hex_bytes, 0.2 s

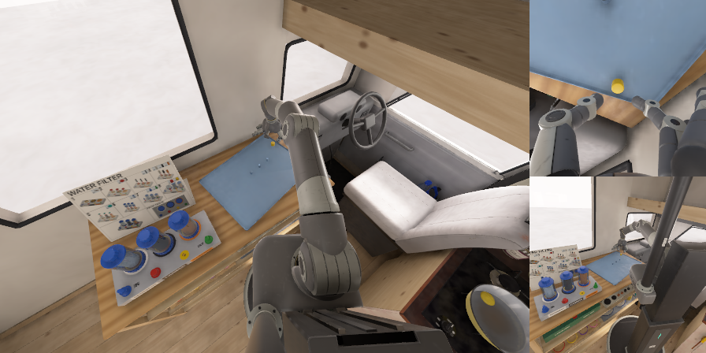R 53 826 842, 9 98 19, -90 0 43, 49, tips 0 -37 176, 30 125 157, 0 35 178, -30 124 157. Base. Camera 897, 0 84 55, 100 0 0

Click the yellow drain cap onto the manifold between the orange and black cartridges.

8297FC88A800800800BEA8008428018008008008007BA7FB800800800800800800
